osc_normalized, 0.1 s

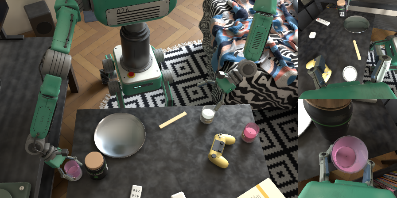R 648 -432 41, 43 55 -72, 78 -62 0, 61. L 533 197 208, 12 -82 -56, -96 -23 13, 116. Base. Camera 1226 -251 1316, -56 15 -82, 26 97 0

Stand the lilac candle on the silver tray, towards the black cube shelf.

[0.000, -0.001, 0.034, 0.000, 0.000, 0.000, 0.12, 0.000, 0.000, 0.000, 0.000, 0.000, 0.000, -1.00, 0.000, 0.000, 0.000]
